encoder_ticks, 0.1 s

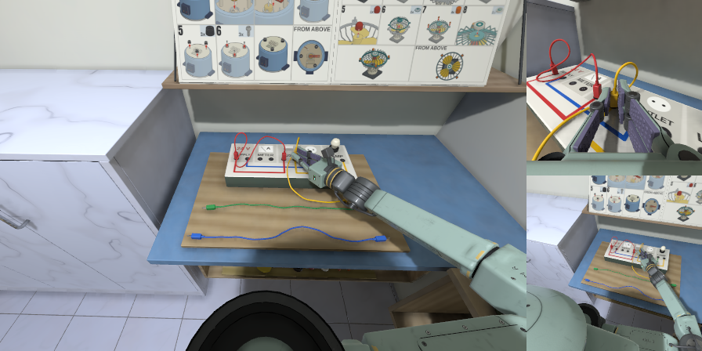R joints 91 96 -110 117 -131 -13 33, 772 -105 895, 81 56 -17, 57 -82 4, 12. Torso joints 617. Base. Camera 236 2 1348, 70 2 -72, 2 -100 0
3078,3145,800,3382,552,1895,2429,12,617,0,0,2048

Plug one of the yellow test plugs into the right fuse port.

3078,3138,801,3379,554,1888,2428,0,617,0,0,2048
